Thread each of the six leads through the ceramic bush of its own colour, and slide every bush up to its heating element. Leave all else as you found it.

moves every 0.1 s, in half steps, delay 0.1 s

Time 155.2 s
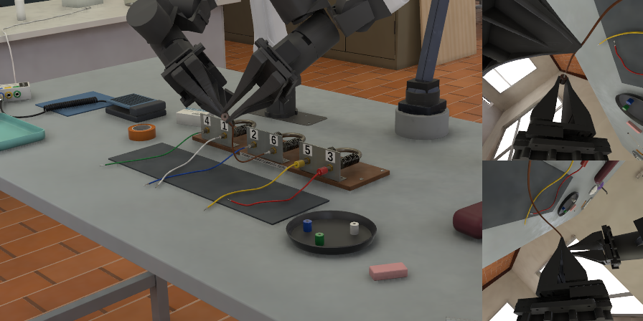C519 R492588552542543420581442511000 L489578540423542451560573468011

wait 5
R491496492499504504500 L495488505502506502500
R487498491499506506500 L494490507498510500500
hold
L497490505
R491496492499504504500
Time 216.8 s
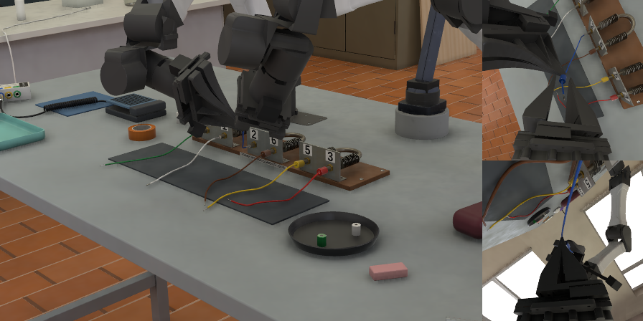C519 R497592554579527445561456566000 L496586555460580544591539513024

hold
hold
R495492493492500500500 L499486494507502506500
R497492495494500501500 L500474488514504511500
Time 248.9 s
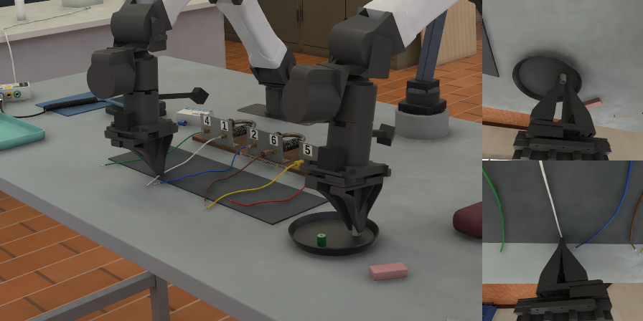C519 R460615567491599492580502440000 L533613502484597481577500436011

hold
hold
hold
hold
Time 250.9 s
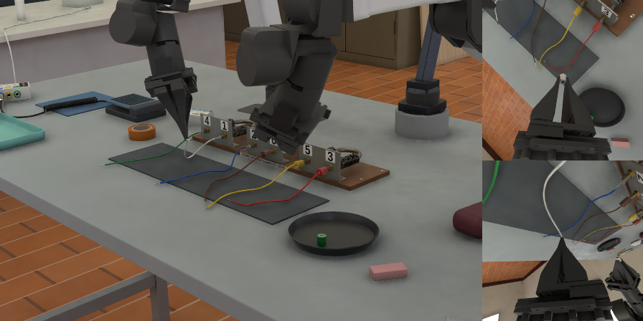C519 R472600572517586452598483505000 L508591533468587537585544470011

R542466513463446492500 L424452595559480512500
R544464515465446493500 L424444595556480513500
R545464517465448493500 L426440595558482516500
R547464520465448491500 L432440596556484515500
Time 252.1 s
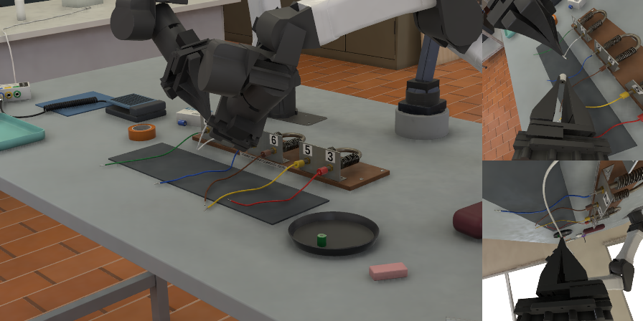C519 R482594574547567443583488555000 L488583560454558567583555509011

hold
hold
hold
hold
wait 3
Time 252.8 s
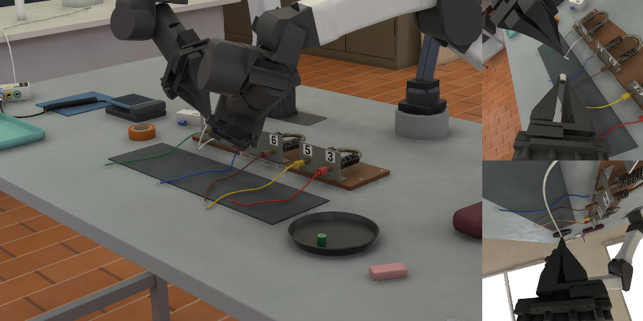C519 R482593574548567443583488555000 L488583560453558567583555510011

hold
hold
hold
hold
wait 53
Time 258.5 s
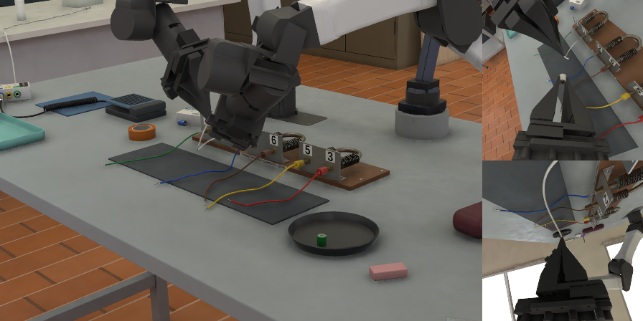C519 R482594574548567443583488555000 L488583560453558567583555510011

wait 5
R500494510509510496500 L496474509499500506500
R493500513518522493500 L493486515495500503500
R491502516526532491500 L492490521494500501500
R490502518531538490500 L490492529492500500500
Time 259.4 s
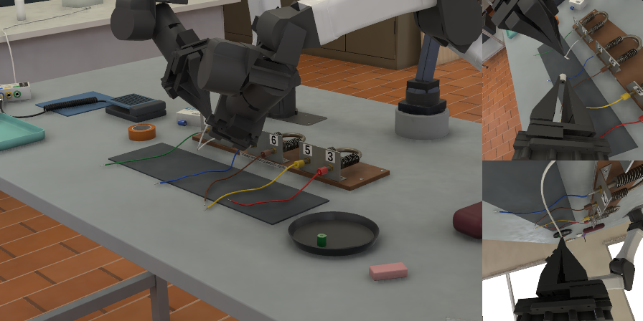C519 R482594575547568444585484551000 L488583561454558567583555510011

R492502521533542488500 L491492535492500498500
R492500519531542488500 L493492535
R493498515524534491500 L493488525
R492496509517524495500
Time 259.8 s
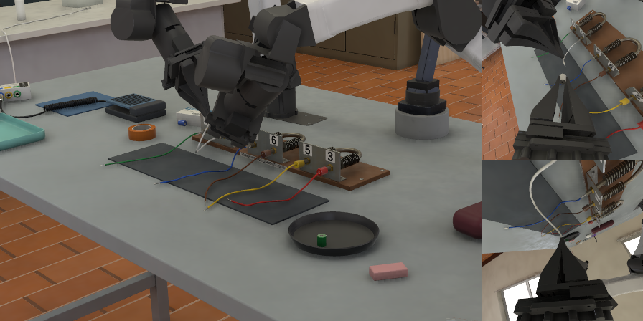C519 R482595577542573446590473533000 L488584565456560567584553508011

L494486507
hold
hold
hold
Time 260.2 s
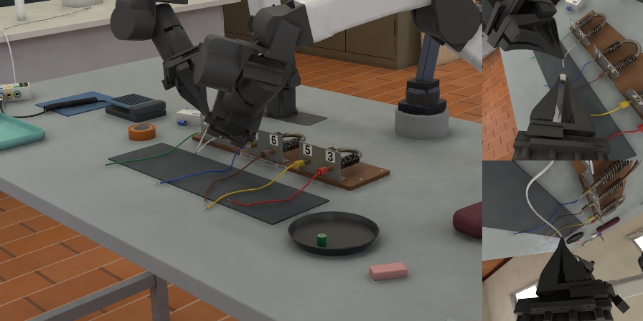C519 R482595577541574447591470528000 L488584566456561566585553508011

R494492501
hold
hold
hold
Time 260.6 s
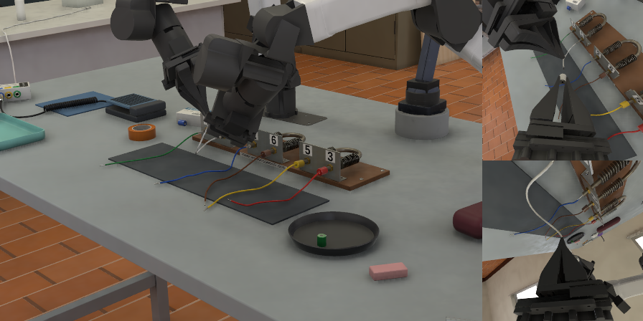C519 R482595577541574447591470528000 L487584566456561566585553508011

hold
hold
R491494502506508501500 L494490509498494498500
R491496504508514500500 L491494516500490490500
R491498504513518498500 L489496524501486484500
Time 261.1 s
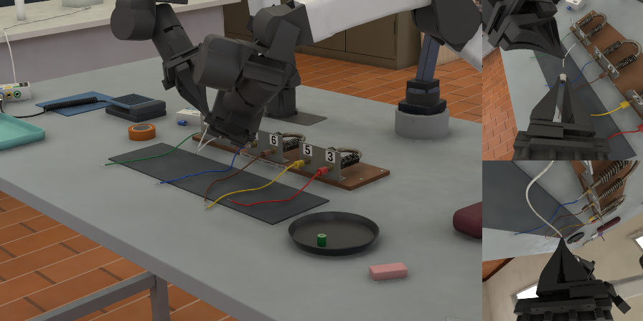C519 R482595578541574447591469527000 L487584566456561566585552509011

R493500507513520498500 L488496528502484482500
L489496524
R491498502508512500500
L494492507499492496500
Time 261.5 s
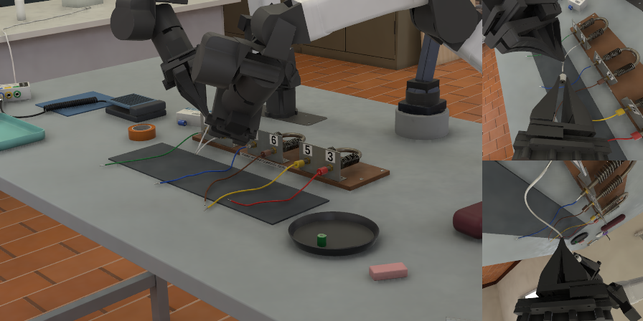C519 R482596578538576448592466519000 L486585569458563565588545514011

hold
hold
hold
hold
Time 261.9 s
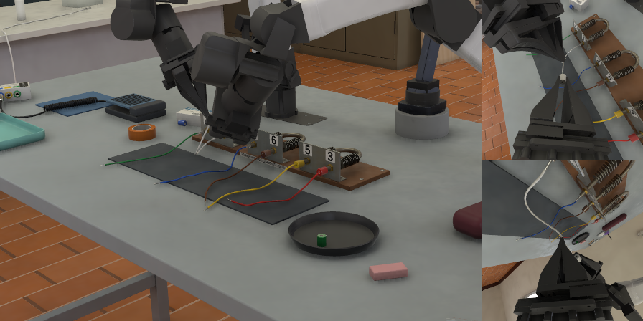C519 R482596578538576448592466518000 L486585569458564564589543516011

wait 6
R499494494496498501500 L500490502494502507500
R502490488490492500500 L502492502494506509500
R504490489488490500500 L502492502494506511500
hold
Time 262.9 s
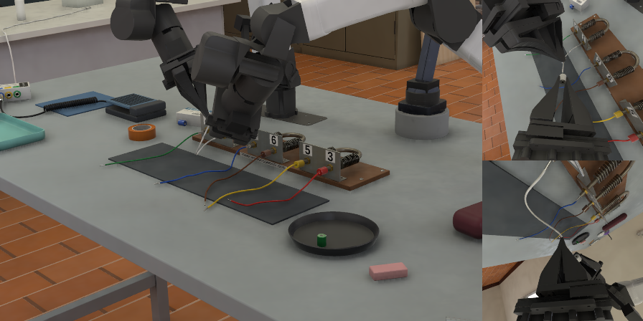C519 R482596578538576448592466518000 L486585569458564564589544515011

hold
hold
hold
hold
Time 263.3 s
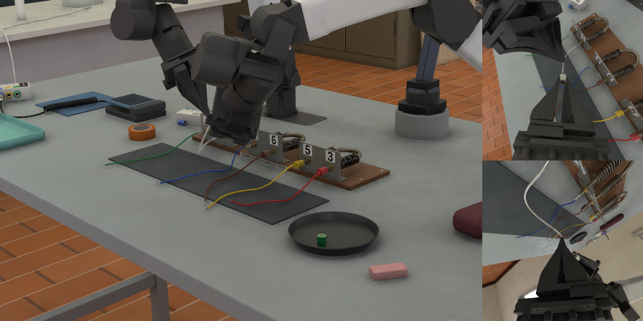C519 R482595578540575447592466521000 L486585569458564564588545514011

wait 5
R504490493494498499500 L498494500492504509500
R506490491493498496500 L498496498490504508500
R506488491
R506490491493498496500 L496496497
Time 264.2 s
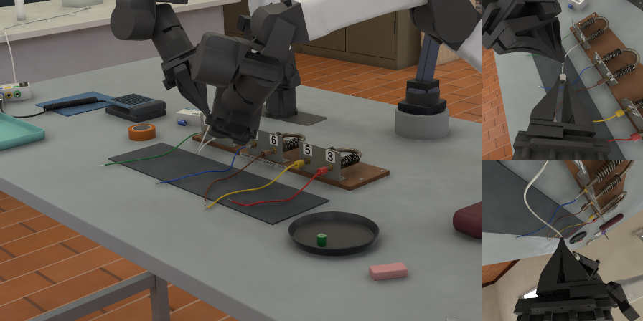C519 R483595578540574447591466522000 L486585569458564564588546512011

R504490493 L496494497493502507500
hold
hold
hold
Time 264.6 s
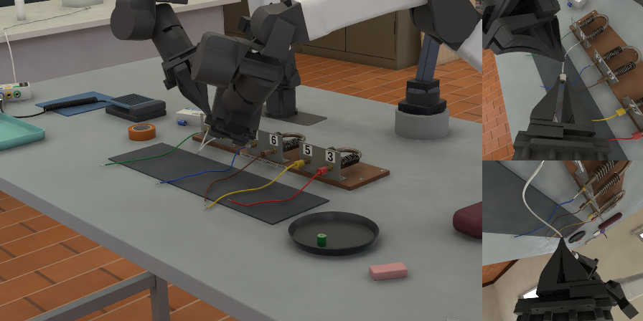C519 R483595577541574446591465522000 L486586569458565563588546511011

R501492494494498499500
hold
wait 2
R510486490496502491500 L501486504498506510500
R517482487495506483500 L504480509502512513500
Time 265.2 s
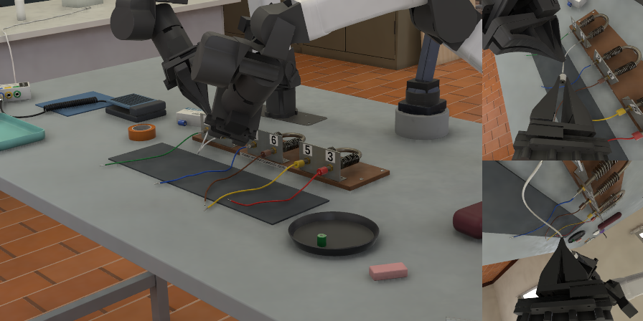C519 R483595577542573446591465523000 L486586569457565563588547511011

R517480487 L504478509501512515500
R515482489 L504478509
R510486490496504489500
R506488491
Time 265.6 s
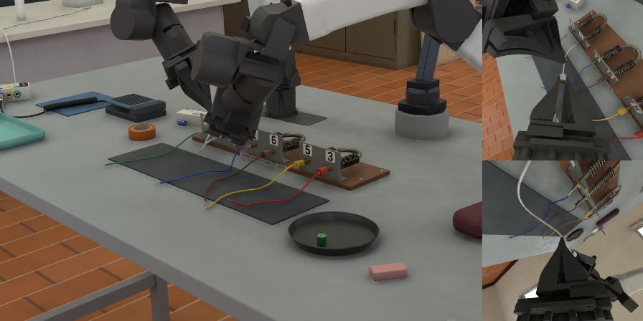C519 R485594577544571445589461521000 L487585569458563565587549509011

hold
hold
hold
hold
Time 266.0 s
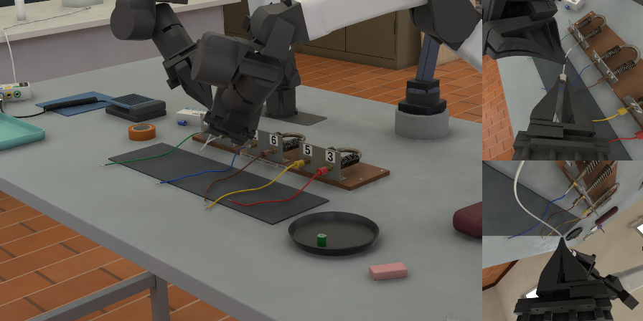C519 R485593576545570444589459521000 L487585570458563565586550508011

hold
R504490493 L498492512498500500500
R506488493495500495500 L494500517495494495500
R506488491 L491506523491492492500
R506486491493500494500 L491508527492490490500
R506488493 L491506525491492492500
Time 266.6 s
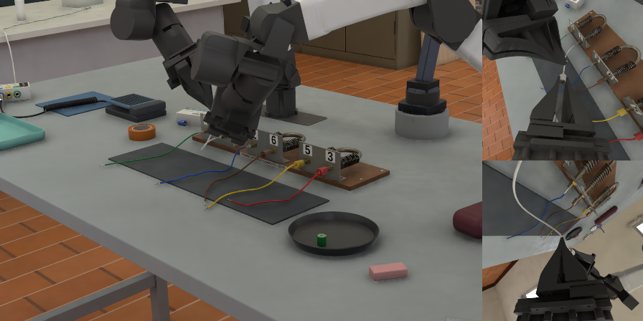C519 R486593576546569444589459521000 L487586572459565563588547509011

hold
hold
hold
hold
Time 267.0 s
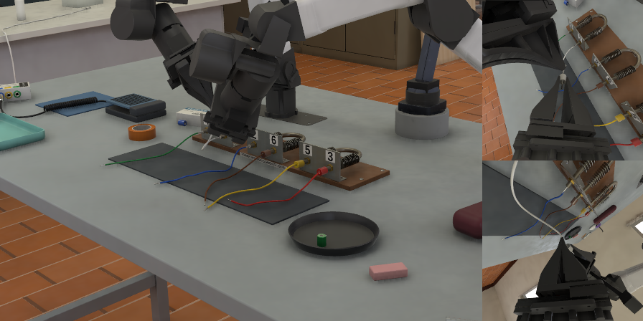C519 R486593576546568444588458522000 L486587573459567562589545509011

hold
hold
hold
R510502502496494491500 L509488506493494494500
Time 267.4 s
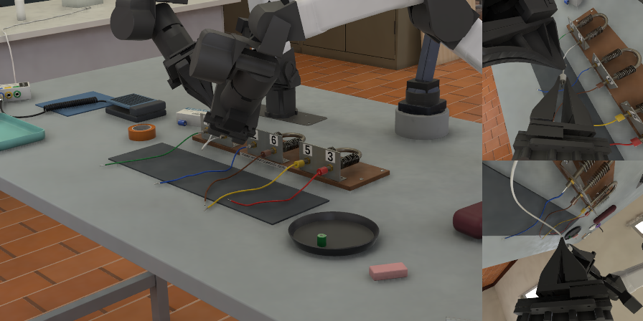C519 R486593576546568444588458522000 L486587573459568561589545510011

R516510509495490487500 L520484510488492489500
R522514513487482481500 L528482514483486484500
R525514515482478478500 L533476517477484481500
R530514514480476476500 L531470518475484481500
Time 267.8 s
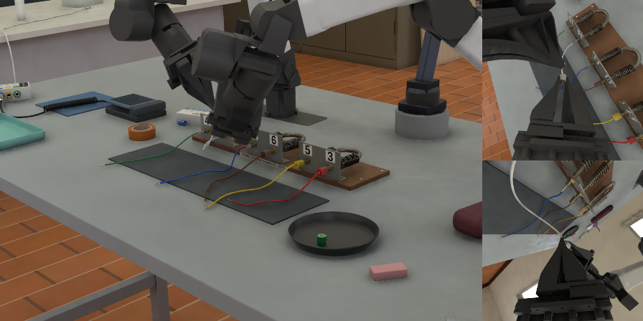C519 R486593576551564443586457528000 L488588574460572556591541511011

R530508512480478478500 L524470515477484483500
L521476508
R523504509491488486500
hold
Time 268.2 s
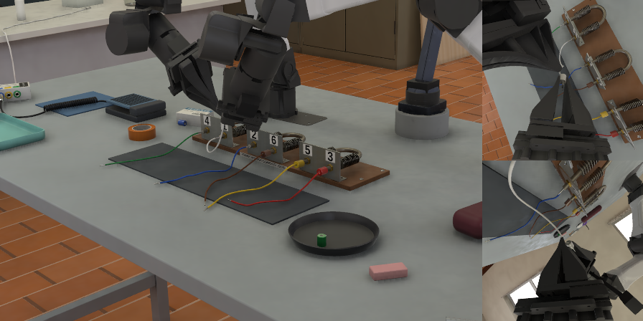C519 R489593577558557443581456538000 L490588575463579549593536512011

L510470502
hold
hold
hold
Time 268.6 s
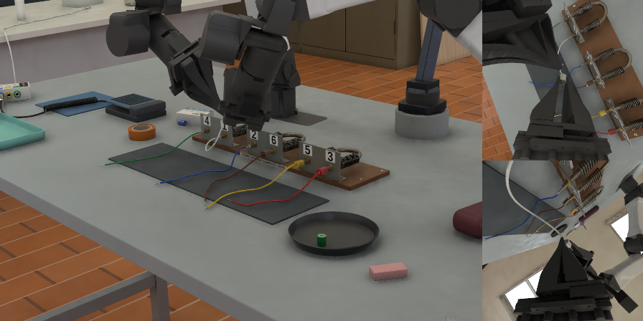C519 R489593577559556443580456540000 L490588575463580547593535513011

hold
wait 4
R511502496497496495500 L506474509499502504500
R512496490494492501500 L505478513501508506500
R517494487493490503500 L505478513502510509500
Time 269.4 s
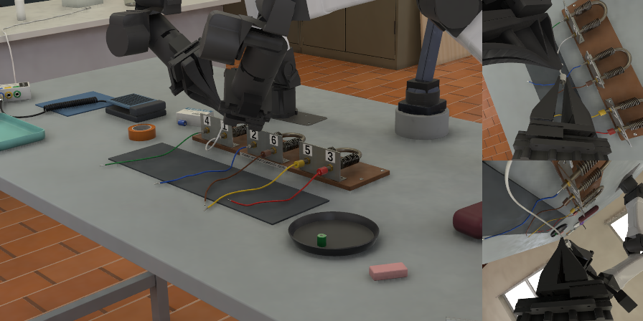C519 R489593577560556443580456541000 L490588575463580547593535513011

R517494487491488502500
R516494489 L505478513
L505478513503508507513
hold
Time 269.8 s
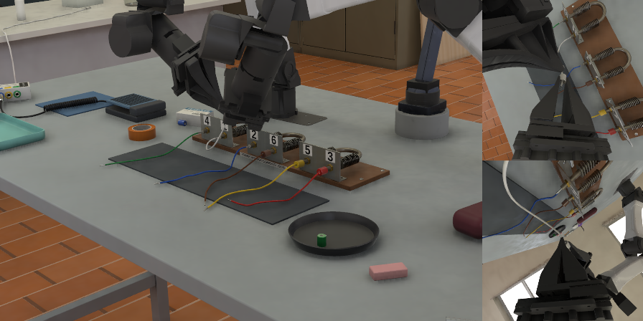C519 R491593576561556444579458544000 L490588575463580548593536512013

hold
hold
hold
hold
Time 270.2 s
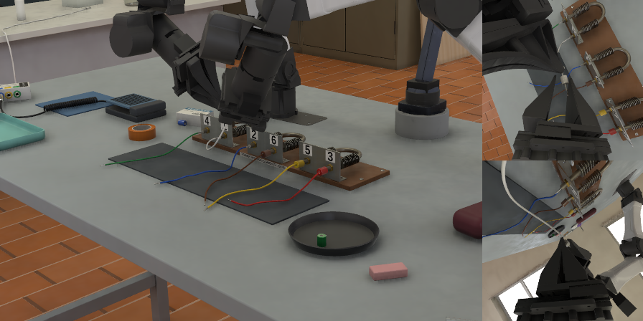C519 R491593576561556444579458545000 L490588575464580548593536511024

hold
hold
hold
R504492493496498499500 L520484494509500496500
R501492494496498501500 L533486478515496487500
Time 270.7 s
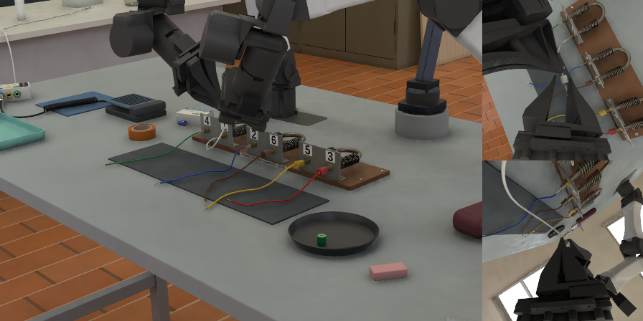C519 R491593576561556444579458545000 L490588575464579549593536511024

L536488475515496485500
hold
hold
hold
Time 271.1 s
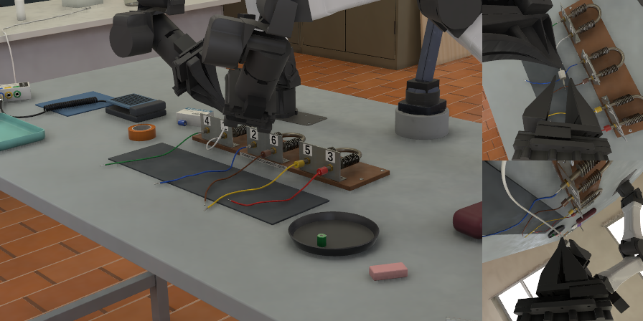C519 R491593576561556444579458545000 L492587572466579551594531515024

L518490504505502495476
hold
hold
hold
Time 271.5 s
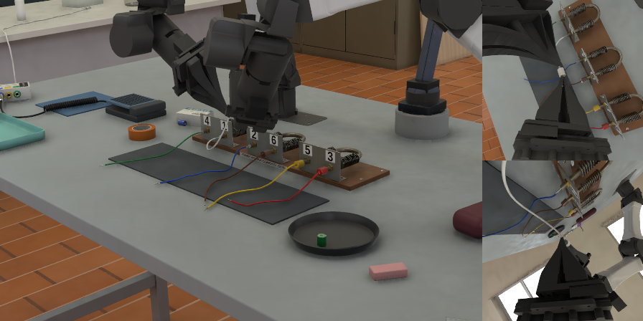C519 R491593576561556444579458545000 L493587572467579552594530515001

L514490503
hold
hold
R494500478496500499500 L506502489
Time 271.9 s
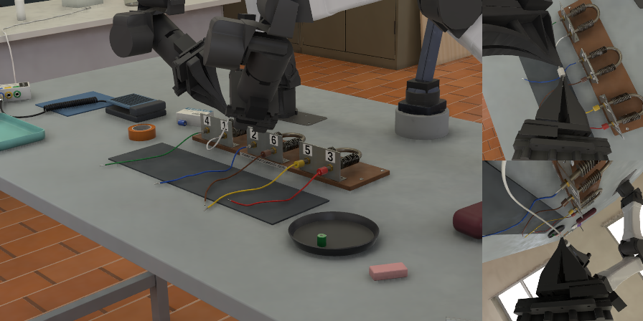C519 R491593576561556444579458545000 L493587572467579552594530515001

R489504463 L498512477
R484506450 L493514464
R477508440498500502500 L487514453
R476506438 L486516448
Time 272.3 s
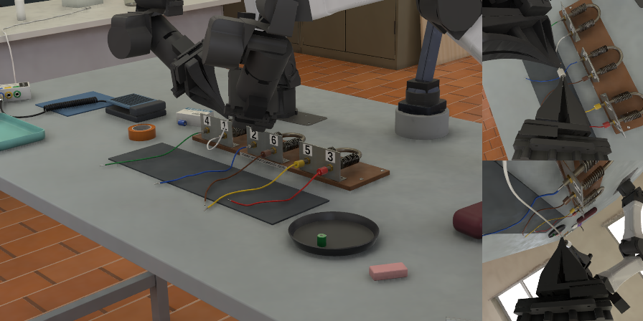C519 R490594573562556444579458545000 L491587569465578552594532515001

R477504442 L493518452
R478506449499502504500 L498514461
R480508457499502504512 L502514470506504491500
R484508468 L508514481
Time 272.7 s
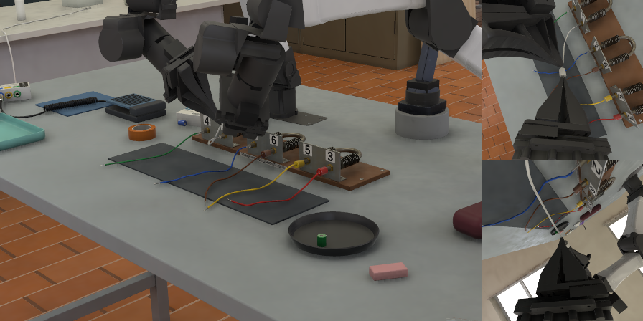C519 R488594566561556444579459546010 L488587562465578551593532515001

hold
hold
R490506488503502505528 L511516498
R491500506511508508500
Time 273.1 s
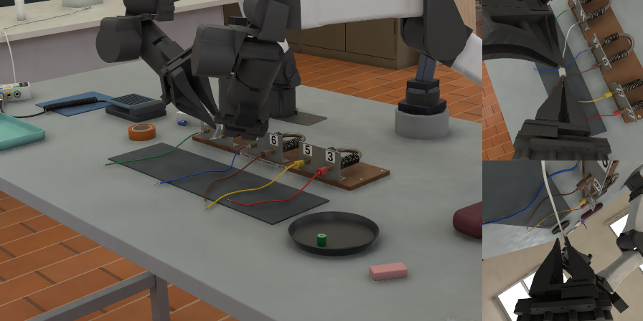C519 R487594566561556444579458545034 L489587561467579552594530515001

R492494527520514512500
R492492541529520516500
R496488552539526520500 L503512496504502499500
R496488552544530523500 L497492493500506512500
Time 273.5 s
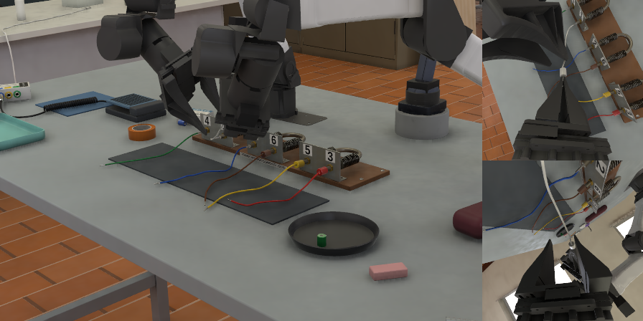C519 R485594568555563445584459536040 L489587561467579552594530515001

R497490546548532526500 L493474493495510525500
R496492540548536526500 L490464490492516541500
R491490535547538528500 L486448489487522554500
R487486532547540530500 L480426486484526568500
